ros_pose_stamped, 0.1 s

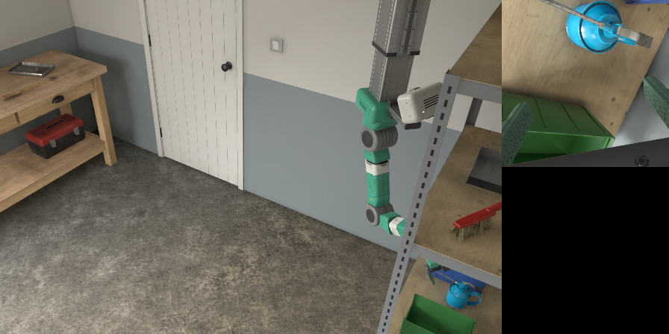R 434 174 202, 13 40 -91, 8 91 41, 110. Base. Camera 1525 -828 1607, -80 15 -57, 18 98 1
pose: {position: {x: 0.4336, y: 0.1744, z: 0.2022}, orientation: {x: 0.051, y: 0.975, z: 0.210, w: 0.053}}
gripper: {position: 0.1100}
base: {forward: 0.0000, left: 0.0000, turn_left: 0.000}

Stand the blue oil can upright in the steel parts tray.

pose: {position: {x: 0.4328, y: 0.1871, z: 0.2029}, orientation: {x: 0.164, y: 0.956, z: 0.244, w: -0.012}}
